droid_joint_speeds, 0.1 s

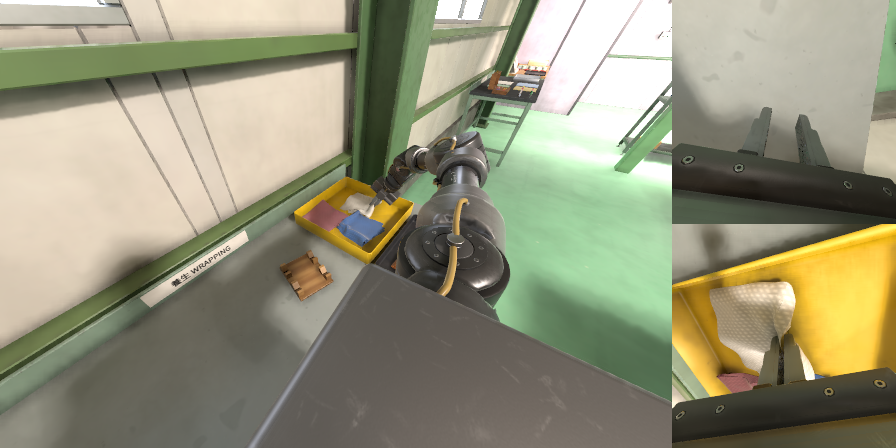R joints 84 88 -119 57 -31 28 -12, 375 -825 35, 46 -1 -89, -88 6 -46, 3. L joints 123 60 -122 131 -78 10 129, 394 387 182, 0 0 -100, 47 88 0, 31. Torso joints 721. Base. Head -58 42. Camera 94 -71 624, 39 -63 -67, -85 -53 0

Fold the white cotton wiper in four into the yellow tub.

[-0.01, -0.01, -0.01, -0.02, 0.00, 0.01, -0.01, 0.88, 0.00, 0.00, 0.00, 0.00, 0.00, 0.00, 0.00, 0.72, 0.000, 0.000, 0.000, 0.00, 0.00, 0.00]
